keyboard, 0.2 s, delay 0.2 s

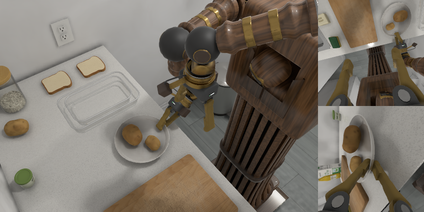R 3 897 614, -64 61 -48, 49 80 36, 3. L 85 570 437, 0 100 0, -58 0 81, 100. Camera 929, 0 78 62, 100 1 0

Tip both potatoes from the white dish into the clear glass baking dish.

R> r11 x3
